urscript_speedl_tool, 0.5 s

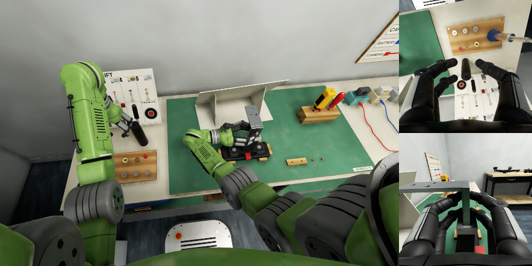R 227 671 399, 99 -2 13, 13 0 -99, 5, tips 19 -9 146, 18 12 146, -18 12 145, -18 -9 146. L -297 586 355, -2 100 0, -100 -2 6, 32, tips 18 25 145, 18 -23 145, -18 -23 145, -18 74 146. Base. Camera 889, 0 86 51, 100 0 0

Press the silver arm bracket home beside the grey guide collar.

speedl(in_tool([0.032, -0.003, 0.000, 0.00, 0.00, 0.00]), a=5) # right
rq_move(255) # right
set_thumb([0.000, 0.000, 0.000]) # right
set_index([0.000, 0.000, 0.000]) # right
set_middle([0.000, 0.000, 0.000]) # right
set_ring([0.000, 0.000, 0.000]) # right
speedl(in_tool([-0.004, 0.000, 0.002, 0.00, 0.00, 0.00]), a=5) # left
rq_move(189) # left
set_thumb([0.000, 0.000, 0.000]) # left
set_index([0.000, 0.000, 0.000]) # left
set_middle([0.000, 0.000, 0.000]) # left
set_ring([0.000, 0.000, 0.000]) # left
set_base([0.000, 0.000, 0.002])
